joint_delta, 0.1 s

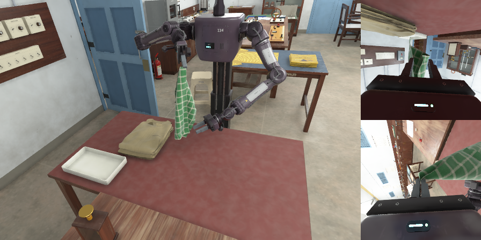R joints 81 49 -62 125 -60 -33 30, 552 -40 567, 77 44 -46, -40 -23 -89, 2. L joints 28 37 -74 82 9 9 43, 545 7 186, 62 -74 -26, 76 65 0, 37. Torso joints 934. Base. Camera 1503 364 932, -75 -36 -55, -39 92 -7

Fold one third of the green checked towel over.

R500500500500500500500498 L514478503480489495502497 B500500500
